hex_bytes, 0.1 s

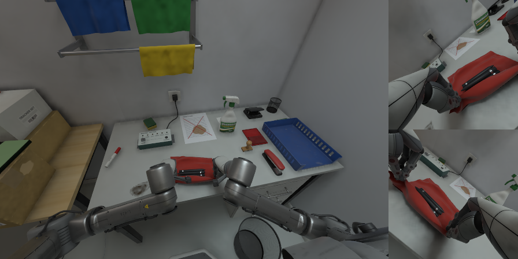R 110 619 344, 0 100 0, -28 0 96, 0, tips 17 43 135, 25 53 135, 8 50 135, -11 52 132. L -98 614 331, 0 100 0, 9 0 -100, 0, tips 18 -45 135, 26 -51 135, 7 -54 136, -11 -51 131. Base. Head -11 43. Camera 1412, 0 68 73, 100 0 0

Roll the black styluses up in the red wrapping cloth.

80083B7F1801802815FFF8008008008008008008008008008008008008007C07E97FB80180DFFF800800800800800800800800800800800800800800800800800
